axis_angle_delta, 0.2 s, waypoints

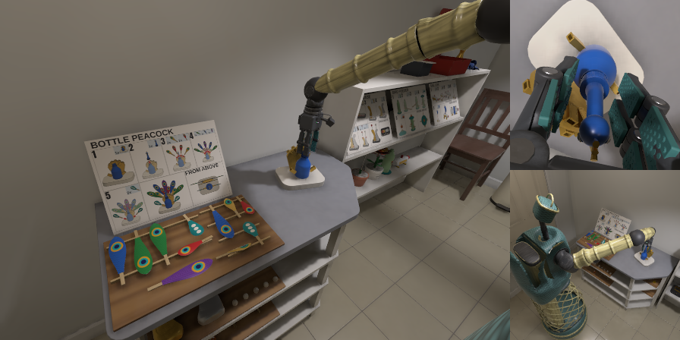R 857 -434 944, -2 -1 -100, -35 94 0, 45. Base. Camera 204 158 1376, 74 -40 -54, -45 -89 4

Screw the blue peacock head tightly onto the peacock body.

position: 0.0 0.0 -1.0; rotation: 0.05 0.96 0.27 0.1; gripper: 3.4
base: 0.0 0.0 0.0
